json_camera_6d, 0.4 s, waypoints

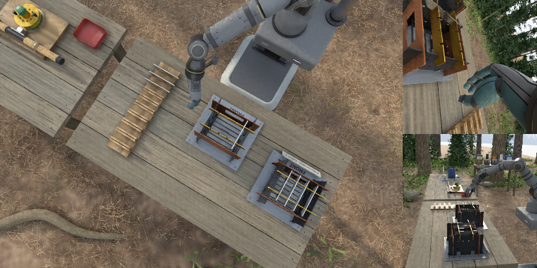R -37 -128 979, -28 22 94, 11 97 -19, 15, tips 13 26 105, 17 53 105, 3 53 105. Base. Camera 1919, 0 -14 -99
{"arm": {"position": [-0.037, -0.128, 0.979], "rotation": [0.954, -0.052, 0.294, 0.113, 0.975, -0.193], "gripper": 0.015, "thumb": [0.013, 0.026, 0.105], "index": [0.017, 0.053, 0.105], "middle": [0.003, 0.053, 0.105]}, "base": [0.000, 0.000, 0.000]}

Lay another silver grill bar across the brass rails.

{"arm": {"position": [-0.114, -0.177, 1.005], "rotation": [0.909, 0.328, 0.256, -0.298, 0.943, -0.148], "gripper": 0.015, "thumb": [0.013, 0.026, 0.105], "index": [0.017, 0.053, 0.105], "middle": [0.003, 0.054, 0.105]}, "base": [0.000, 0.000, 0.000]}
